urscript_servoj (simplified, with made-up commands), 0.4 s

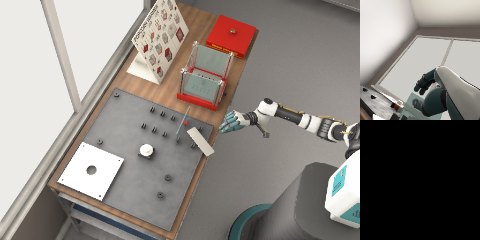R joints 5 34 88 146 -46 -105, 519 -207 114, 69 64 -34, 25 23 94, 13, tips 15 33 124, 24 61 125, 6 61 125, -10 40 66, -22 39 59. Torso joints 342. Base. Camera 531 684 1583, 11 -51 -86, -94 -34 8
servoj([0.0907, 0.5904, 1.5397, 2.5478, -0.8028, -1.8288])
rq_move(221)
set_thumb([0.015, 0.033, 0.124])
set_index([0.024, 0.061, 0.125])
set_middle([0.006, 0.061, 0.125])
set_ring([-0.010, 0.040, 0.066])
set_little([-0.022, 0.039, 0.059])
set_torso([0.342])
set_base([0.000, 0.000, 0.0000])

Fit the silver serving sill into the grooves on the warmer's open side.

servoj([0.1649, 0.4273, 1.2450, 2.5716, -1.0823, -2.0179])
set_little([-0.021, 0.039, 0.060])
set_base([0.000, 0.000, -0.0001])
